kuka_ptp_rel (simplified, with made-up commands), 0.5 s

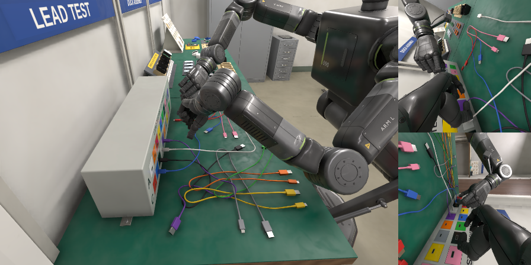R joints 115 20 -129 92 131 8 -77, 614 41 119, 75 23 -62, -16 97 17, 5, tips 18 32 106, 18 61 108, 6 43 74, -10 40 66, -22 39 60. L joints 52 27 -22 91 -114 84 110, 591 167 77, 48 0 -88, 0 100 0, 11, tips 18 -29 107, 18 -65 108, 6 -43 74, -10 -41 65, -22 -40 59. Torso joints 221. Base. Camera 571 688 431, -2 -83 -56, -100 4 -2

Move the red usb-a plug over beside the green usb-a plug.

R: PTP_REL {A1 2.29, A2 0.10, A3 -3.54, A4 -1.31, A5 3.90, A6 -15.10, A7 9.00}
R: GRIP(4.9)
L: PTP_REL {A1 1.14, A2 -0.70, A3 -0.93, A4 2.80, A5 0.42, A6 3.42, A7 5.58}
L: GRIP(10.3)
L: SET_little({little_x 0.8, little_y 1.0, little_z 0.9})
